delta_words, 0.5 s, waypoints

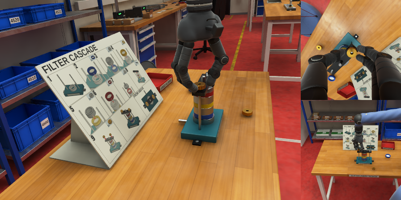R 111 243 635, 1 100 0, -95 1 -30, 33, tips 0 -29 177, 15 27 178, -15 27 178. Base. Camera 1254, -4 41 91, 100 9 0

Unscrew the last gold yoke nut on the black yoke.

R right 0 ccw 2 close 10t500505500i500494500m500495500 B500500500
